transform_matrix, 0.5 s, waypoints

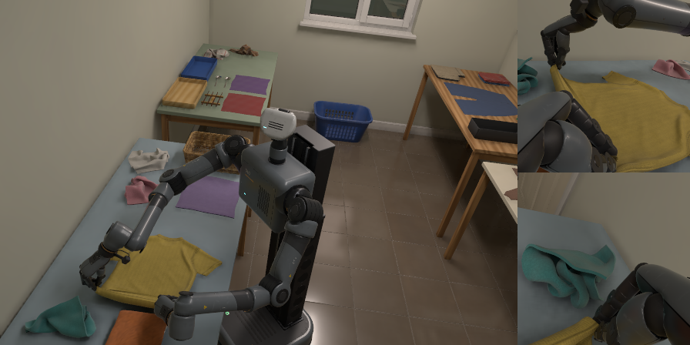R 745 -68 879, -1 -1 -100, 100 -7 -1, 0, tips 14 44 123, 24 51 125, 6 51 125, -13 48 121. L 536 135 882, -58 -44 -69, -60 80 -1, 0, tips 15 -39 124, 24 -50 125, 6 -51 126, -13 -48 120. Base. Camera 911 1012 2098, -50 -65 -57, -82 56 9
right matrix: 0.069 0.998 -0.007 0.745 0.998 -0.069 -0.008 -0.068 -0.009 -0.006 -1.000 0.879; gripper: 0.000; thumb: 0.014 0.044 0.123; index: 0.024 0.051 0.125; middle: 0.006 0.051 0.125; ring: -0.013 0.048 0.121
left matrix: -0.554 -0.599 -0.578 0.536 -0.405 0.800 -0.442 0.135 0.727 -0.011 -0.686 0.882; gripper: 0.000; thumb: 0.015 -0.039 0.124; index: 0.024 -0.050 0.125; middle: 0.006 -0.051 0.126; ring: -0.013 -0.048 0.120
base: 0.000 0.000 0.000

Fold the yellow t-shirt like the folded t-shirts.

right matrix: -0.029 1.000 -0.009 0.749 1.000 0.029 -0.003 -0.063 -0.002 -0.009 -1.000 0.873; thumb: 0.021 0.074 0.109; index: 0.022 0.031 0.115; middle: 0.006 0.043 0.121
left matrix: -0.514 -0.600 -0.613 0.538 -0.379 0.800 -0.465 0.138 0.769 -0.006 -0.639 0.878; thumb: 0.021 -0.072 0.109; index: 0.022 -0.031 0.116; middle: 0.006 -0.040 0.120; ring: -0.013 -0.047 0.120
